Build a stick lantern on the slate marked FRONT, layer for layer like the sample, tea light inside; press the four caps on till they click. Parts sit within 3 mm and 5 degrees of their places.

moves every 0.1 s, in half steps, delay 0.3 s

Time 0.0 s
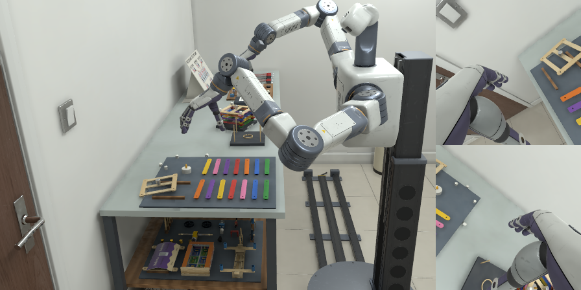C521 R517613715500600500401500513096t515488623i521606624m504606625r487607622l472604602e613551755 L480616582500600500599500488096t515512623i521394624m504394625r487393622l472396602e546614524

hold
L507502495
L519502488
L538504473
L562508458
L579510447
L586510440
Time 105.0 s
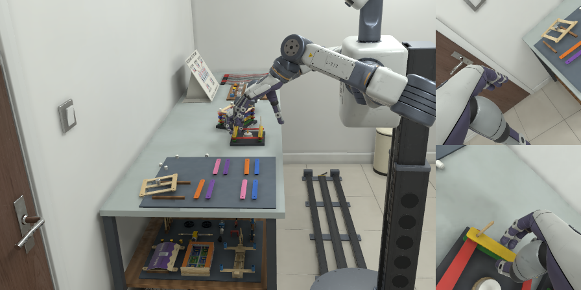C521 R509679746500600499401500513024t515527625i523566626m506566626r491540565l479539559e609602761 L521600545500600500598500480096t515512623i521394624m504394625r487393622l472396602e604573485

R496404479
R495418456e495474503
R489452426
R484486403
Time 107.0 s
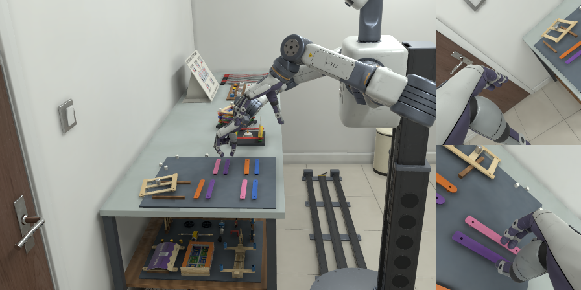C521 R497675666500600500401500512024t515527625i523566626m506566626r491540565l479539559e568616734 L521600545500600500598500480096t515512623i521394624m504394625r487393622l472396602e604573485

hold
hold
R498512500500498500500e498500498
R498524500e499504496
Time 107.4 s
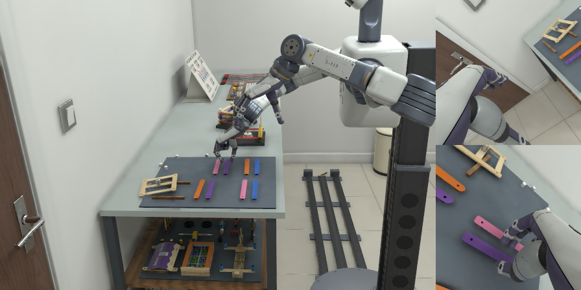C521 R497679664500600500401500512024t515527625i523566626m506566626r491540565l479539559e567619730 L521600545500600500598500480096t515512623i521394624m504394625r487393622l472396602e604573485

R500530500e501510494
R500528500e503512495
R500522500e501510494
R500516500
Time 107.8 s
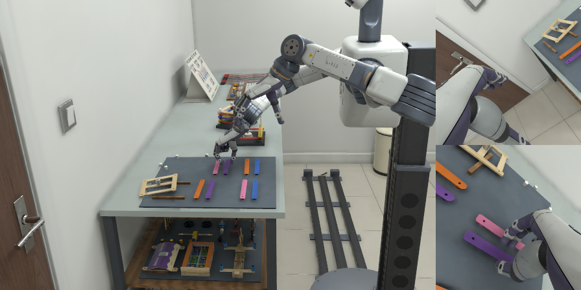C521 R497682664500600500401500511024t515527625i523566626m506566626r491540565l479539559e567619730 L521600545500600500598500480096t515512623i521394624m504394625r487393622l472396602e604573485

hold
R500504500
hold
Rt500507499i500493499m500494499
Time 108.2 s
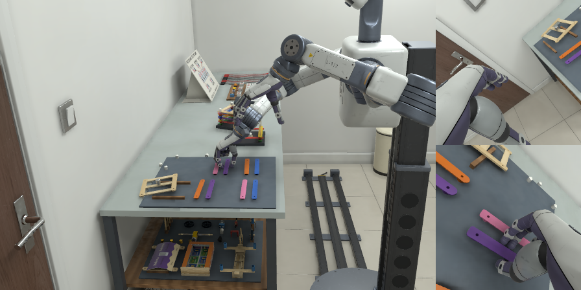C521 R497686664500600500401500511024t515527625i523566626m506566626r491540565l479539559e568621729 L521600545500600500598500480096t515512623i521394624m504394625r487393622l472396602e604573485

hold
Ri500494500m500494500
Rt500501500i500499500m499500500
Rt501503499m500500499r499500499l500500499
Rr499500498
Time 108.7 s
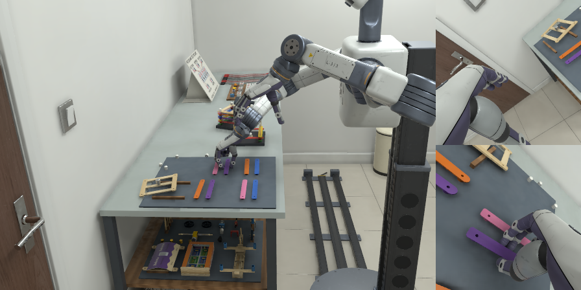C521 R497687664500600500401500511016t515531624i524561625m507562625r491540565l479539559e568622729 L521600545500600500598500480096t515512623i521394624m504394625r487393622l472396602e604573485

R500500500t501505499i500498499m500498499l500500498
R500498500t500504499r500501498
R500496500
R500494500
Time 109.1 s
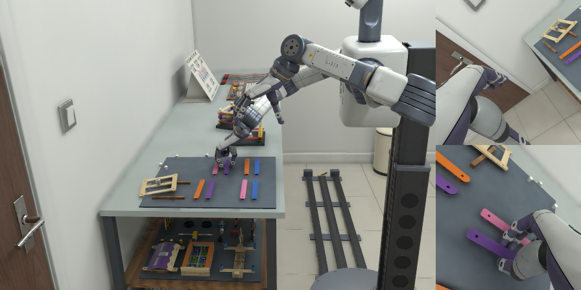C521 R497687664500600500401500511016t515531624i524561626m506562625r490540565l478539558e568622729 L521600545500600500598500480096t515512623i521394624m504394625r487393622l472396602e604573485

R500494500
hold
hold
hold
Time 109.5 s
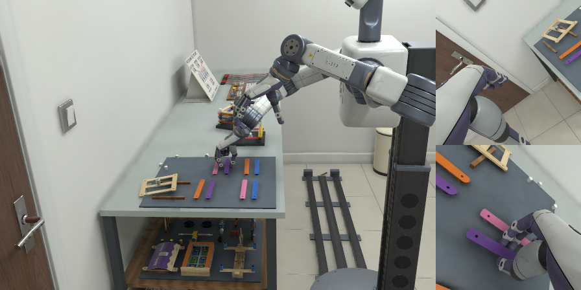C521 R497686664500600500401500511015t515531624i524561625m506562625r490541563l478539557e568621729 L521600545500600500598500480096t515512623i521394624m504394625r487393622l472396602e604573485

R500484500
R502466502
R505442515500494500500
R509432533500486500500
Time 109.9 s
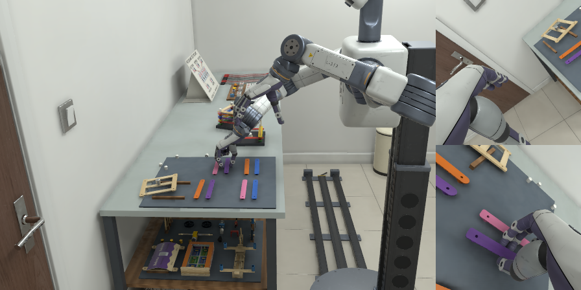C521 R497685664500600500401500511015t515531624i524561625m506562625r490541563l478539557e568621729 L521600545500600500598500480096t515512623i521394624m504394625r487393622l472396602e604573485

R516438552500474500500e532446562
R521450568500466500500
R525460577500462500500
R526464581500460500500
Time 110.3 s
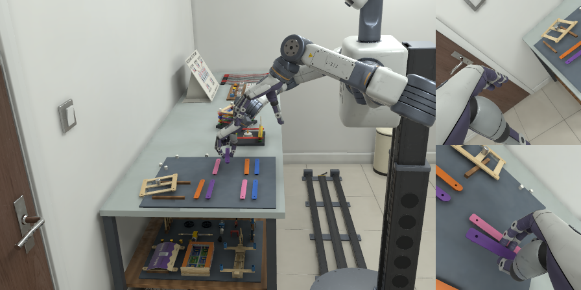C521 R498674668500600500400500504015t515531624i524561625m506562625r490541563l478539557e569616734 L521600545500600500598500480096t515512623i521394624m504394625r487393622l472396602e604573485

R527462585500462500500
R527460587500464500500
R528460590500464500500
R527464585500462500500
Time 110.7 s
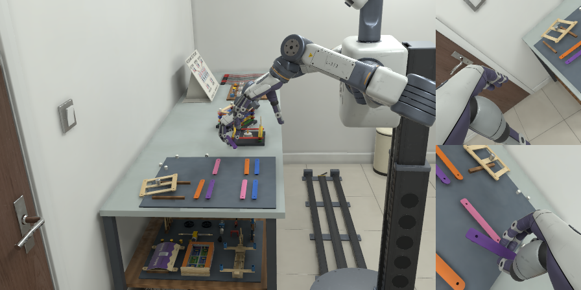C521 R503665684500600500403500478015t515531624i524561625m506562625r490541563l478539557e581606749 L521600545500600500598500480096t515512623i521394624m504394625r487393622l472396602e604573485

R520476561500460500500
R514488542500460498500
R514496548500460498500
R520496570500460498500e529492510
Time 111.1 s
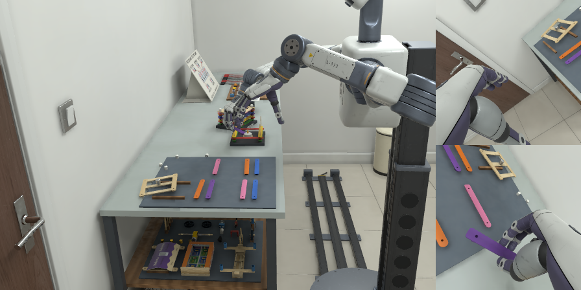C521 R509658701499600500411500454015t515531624i524561625m506562625r490541563l478539557e596597758 L521600545500600500598500480096t515512623i521394624m504394625r487393622l472396602e604573485

R528494590500462500500e536492512
R531494596500464500500e534492511
R533496597500464500500
R528494590500462500500
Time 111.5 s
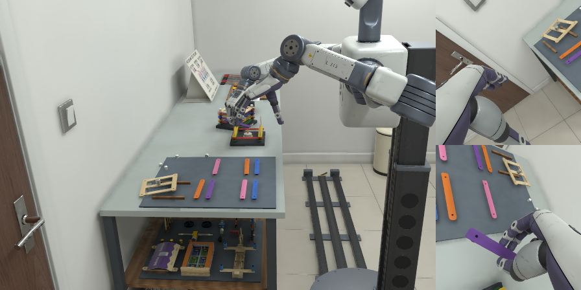C521 R513656713500600500428501431015t515531624i524561625m506562625r490541563l478539557e602595761 L521600545500600500598500480096t515512623i521394624m504394625r487393622l472396602e604573485

R527494585500460500500
R527496585500458500500
R527496587500458500500
R527496585500460500500
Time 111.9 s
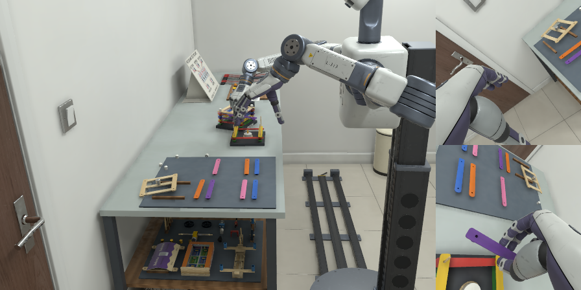C521 R519655732500600500447500415015t515531624i524561625m506562625r490541563l478539557e608594762 L521600545500600500598500480096t515512623i521394624m504394625r487393622l472396602e603574485

R524500579500462500500
R522504570502466500500e475500493
R515516546502478498500e477500493
R507524524502490498500
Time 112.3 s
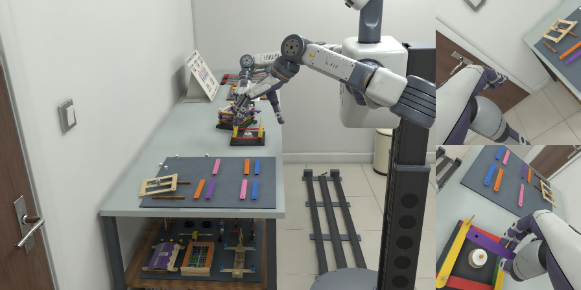C521 R525654750500600499473499404015t515531624i524561625m506562625r490541563l478539557e607595762 L521600545500600500598500480096t515512623i521394624m504394625r487393622l472396602e603574485

R502520509
hold
hold
hold
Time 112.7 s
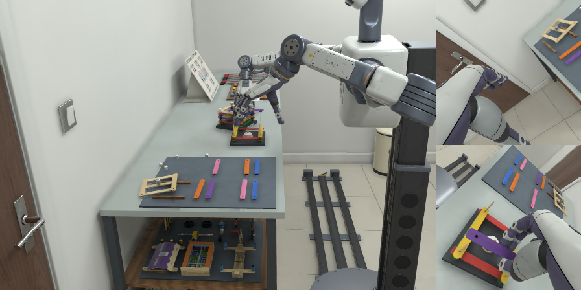C521 R527657758500600500487500401015t515531624i524561625m506562625r490541563l478539557e603596761 L521600545500600500598500480096t515512623i521394624m504394625r487393622l472396602e604573485

R501510504500504500500
R502518509500506500500
R502520509
R501516504500502500500
R500512500
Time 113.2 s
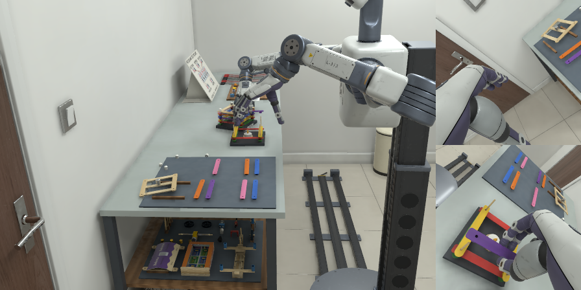C521 R527659759500600500485500401015t515531624i524561625m506562625r490541563l478539557e602596761 L521600545500600500598500480096t515512623i521394624m504394625r487393622l472396602e604573485

R500508498
hold
hold
R500500502
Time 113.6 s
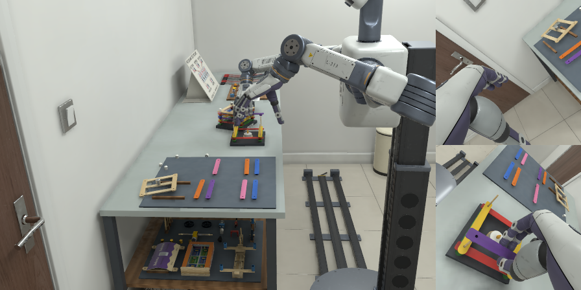C521 R528662759500600500484500401015t515531624i524561625m506562625r490541563l478539557e602598760 L521600545500600500598500480096t515512623i521394624m504394625r487393622l472396602e604573485

hold
hold
hold
R498502500
R498506500
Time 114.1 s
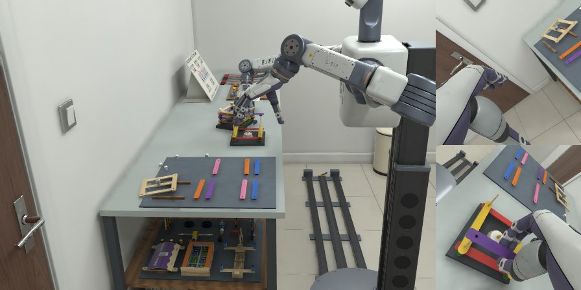C521 R528662760500600500484500401015t515531624i524561625m506562625r490541563l478539557e602598760 L521600545500600500598500480096t515512623i521394624m504394625r487393622l472396602e604573485

R500508500
R500508500
R500510500
R500518500
R500530500
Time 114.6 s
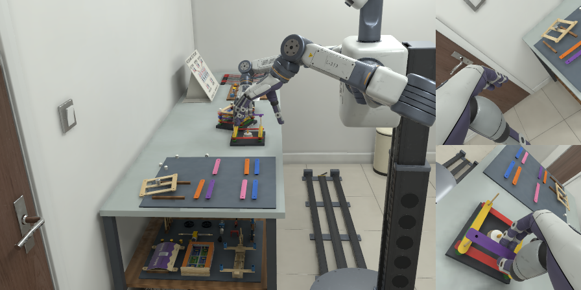C521 R528663760500600500484500401015t515531624i524561625m506562625r490541563l478539557e602598760 L521600545500600500598500480096t515512623i521394624m504394625r487393622l472396602e604573485

R500544500
R500554500
R500544500
R500530498t500503500
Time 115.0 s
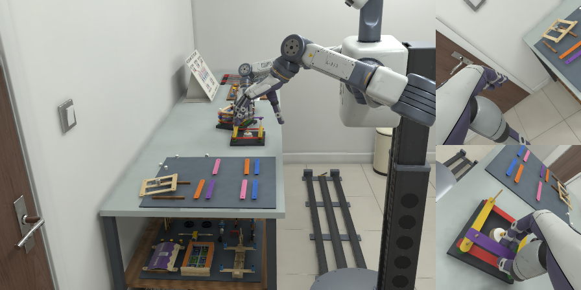C521 R528668759500600500484500401015t515531624i524561625m506562625r490541563l478539557e601600760 L521600545500600500598500480096t515512623i521394624m504394625r487393622l472396602e604573485

R500512500t500501500i500499500m500499500
Rt500499500i500501500m500501500
R500500500t500497500i500504500m500504500
Rt500497500
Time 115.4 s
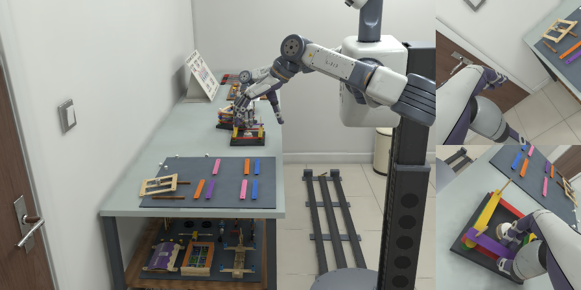C521 R528676759500600500484500401016t515531625i524561625m506562625r490541563l478539557e599604758 L521600545500600500598500480096t515512623i521394624m504394625r487393622l472396602e604573485

hold
Ri500502500r500500501l500500501
Rm500501500r500500502l500500502
hold
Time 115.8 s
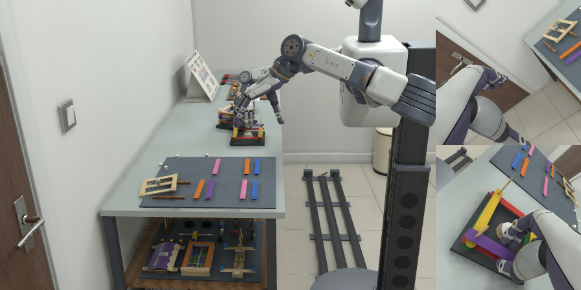C521 R528676759500600500484500401022t514528625i524565625m506565625r490541563l478539557e599604758 L521600545500600500598500480096t515512623i521394624m504394625r487393622l472396602e604573485

Rr500500502l501500501
Rl501500501
Rr500499501
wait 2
R500484500
R500464500e507478508
R500432500
R499408496500502500500
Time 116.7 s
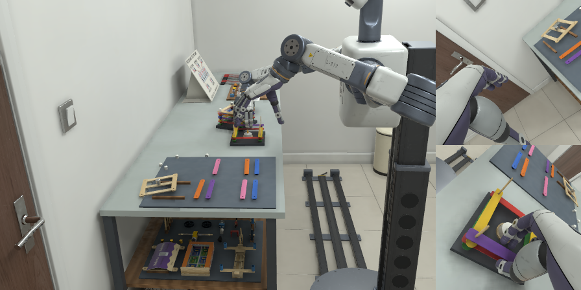C521 R528676759500600500484500401024t514527625i524566625m506566625r490540566l479539560e599604758 L521600545500600500598500480096t515512623i521394624m504394625r487393622l472396602e604573485

R492404480500506500500
R485422456500512498500
R477456426500522498500
R469490404500530500500e515492505
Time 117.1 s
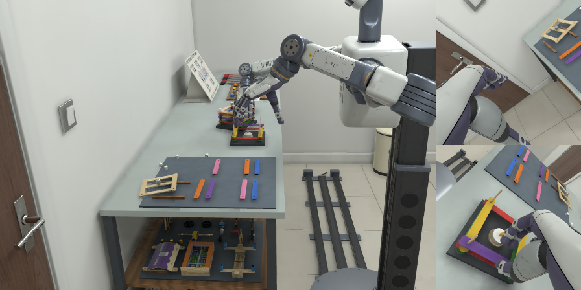C521 R528664759500600500483500401024t514527625i524566625m506566625r490540566l479539560e602598760 L521600545500600500598500480096t515512623i521394624m504394625r487393622l472396602e604573485

R465508393498532500500e508496502
R464510390498532502500e496500499
R464510390500530502500e489506496
R466510391500528500500e477504493
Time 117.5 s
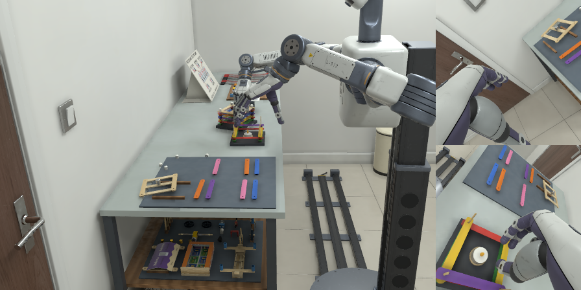C521 R523654746501600501469501405024t514527625i524566625m506566625r490540566l479539560e606595762 L521600545500600500598500480096t515512623i521394624m504394625r487393622l472396602e604573485

R467510393500530500500e471500492
R468508399500532500500
R471508414498534502500
R476512421498536502500
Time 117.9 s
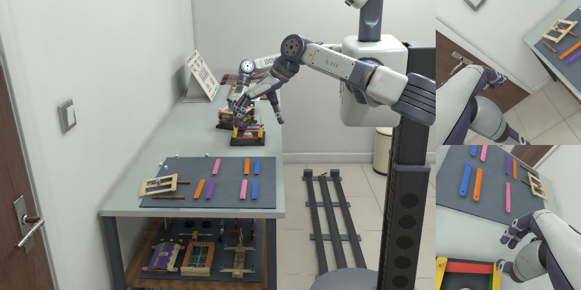C521 R516656724501600501450501413024t514527625i524566625m506566625r490540566l479539560e603595761 L521600545500600500598500480096t515512623i521394624m504394625r487393622l472396602e604573485

R473514417500532502500
R468518401500528500500
R465520393500528500500
R466522391500530500500e426514456
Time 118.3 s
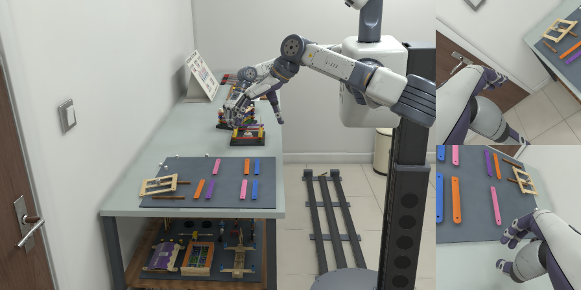C521 R510658705501600500431501427024t514527625i524566625m506566625r490540566l479539560e597596759 L521600545500600500598500480096t515512623i521394624m504394625r487393622l472396602e604574485

R465520393500532500500e421516447
R467520395500534500500
R467522395500534502500
R465522393500534502500
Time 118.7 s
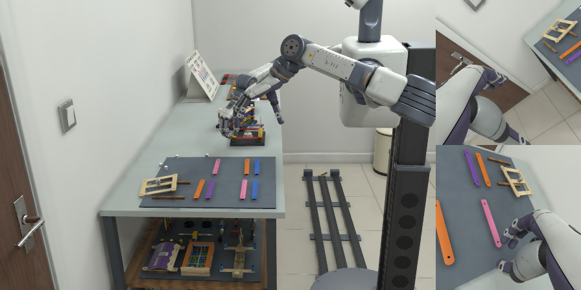C521 R503662684501600500418501442024t514527625i524566625m506566625r490540566l479539560e583598752 L521600545500600500598500480096t515512623i521394624m504394625r487393622l472396602e604573485

R464522390500534500500
R463520392500534500500e431534400
R465520393500534502500e437528393
R467520395500534502500e446528388
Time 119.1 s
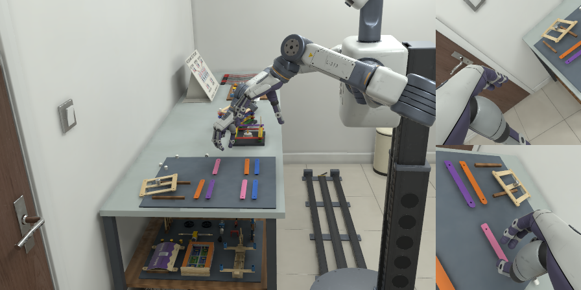C521 R496666662500600500407501463024t514527625i524566625m506566625r490540566l479539560e567605737 L521600545500600500598500480096t515512623i521394624m504394625r487393622l472396602e604573485

R467522393500534500500e454528380
R467520393500534500500e462524371
R468522397500532500500e472518371
R472524408500528502500e481514377
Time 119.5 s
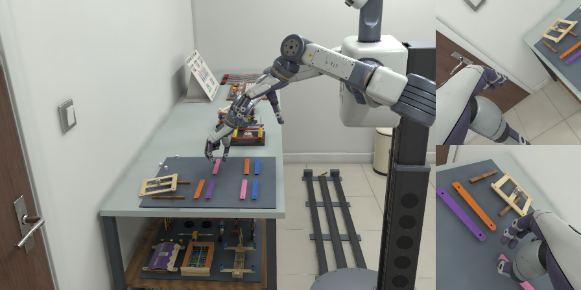C521 R488670640500600500401500486024t514527625i524566625m506566625r490540566l479539560e554611716 L521600545500600500598500480096t515512623i521394624m504394625r487393622l472396602e604573485

R480528439502518502500
R490528469502510502500
R497520493
hold
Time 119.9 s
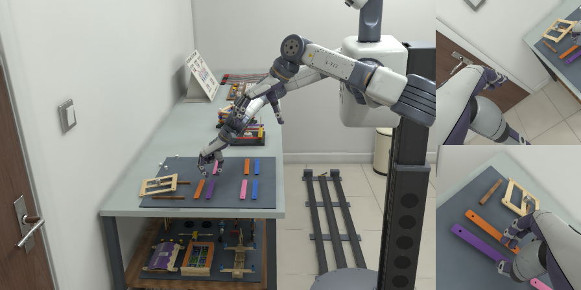C521 R482675620501600500400501508024t514527625i524566625m506566625r490540566l479539560e548615690 L521600545500600500598500480096t515512623i521394624m504394625r487393622l472396602e604573485

hold
R500500500
hold
R500508500
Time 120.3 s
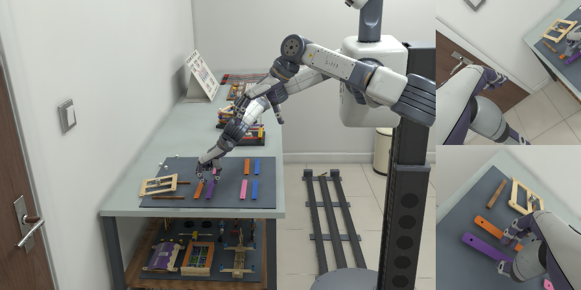C521 R481679616500600500401500513024t514527625i524566625m506566625r490540566l479539560e548617683 L521600545500600500598500480096t515512623i521394624m504394625r487393622l472396602e604573485

R500520500
R500530498
R500530498500498500500
R500526500
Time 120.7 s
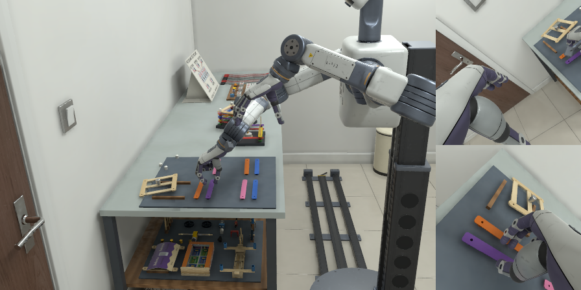C521 R480679616500600500401500513024t514527625i524566625m506566625r490540566l479539560e548617683 L521600545500600500598500480096t515512623i521394624m504394625r487393622l472396602e604573485

R500520500
R500514500
hold
Rt501500500
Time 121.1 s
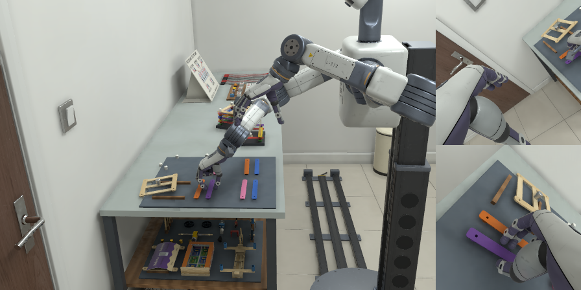C521 R480685616500600500401500512024t514527625i524566625m506566625r490540566l479539560e549620682 L521600545500600500598500480096t515512623i521394624m504394625r487393622l472396602e604573485

Rt501506500i500495500m500496500
hold
Ri500495500m500495500
Rt500507499i500495500m500495500
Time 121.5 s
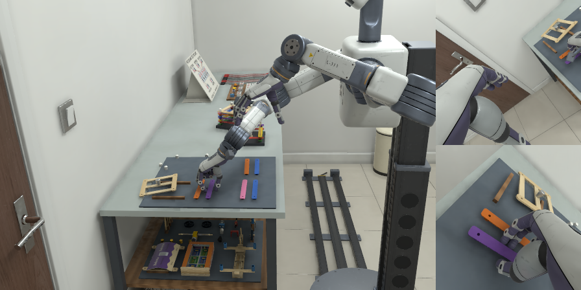C521 R481687615500600500401500512024t514527625i524566625m506566625r490540566l479539560e549621681 L521600545500600500598500480096t515512623i521394624m504394625r487393622l472396602e604573485

Rt500502499i500499500m500495500
Rt500505499i499499500m500500499
Ri499499499m500500499r500500498l500500499
R500500502l500500498
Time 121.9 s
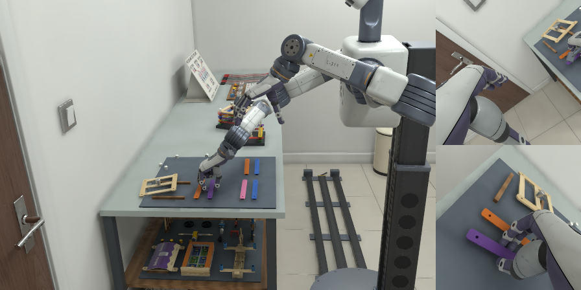C521 R481686615500600500401500512015t515531625i524561626m506561626r490540566l479539560e549621681 L521600545500600500598500480096t515512623i521394624m504394625r487393622l472396602e604573485

R498498502t501505499r500501498
R498496502r500501498l500500498
hold
hold
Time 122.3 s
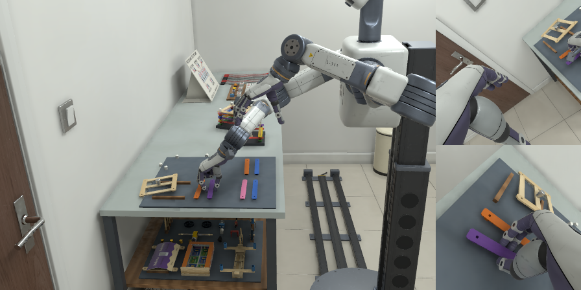C521 R481686615500600500401500512015t515531625i524561625m506562625r490540564l479539558e549621681 L521600545500600500598500480096t515512623i521394624m504394625r487393622l472396602e604573485

R500498500
hold
hold
hold
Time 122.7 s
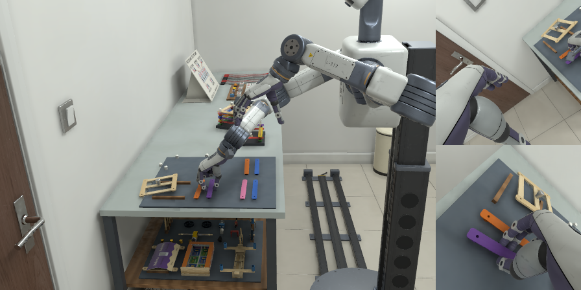C521 R480686616500600500401500512015t515532625i524561625m506562625r490541563l478539557e549621682 L521600545500600500598500480096t515512623i521394624m504394625r487393622l472396602e604573485

R502482500
R503464505
R508442522500492500500e491470545
R515436544500482500500e492464576
R526444573500472500500
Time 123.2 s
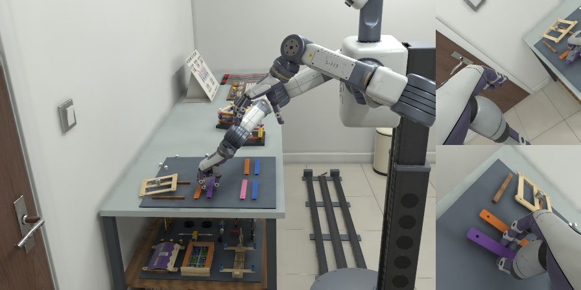C521 R480685616500600500401500512015t515532625i524561625m506562625r490541563l478539557e549620682 L521600545500600500598500480096t515512623i521394624m504394625r487393622l472396602e604573485

R534464591498464498500
R538476602498460498500
R539478606500458500500e546470632
R539480604500458500500e550462621
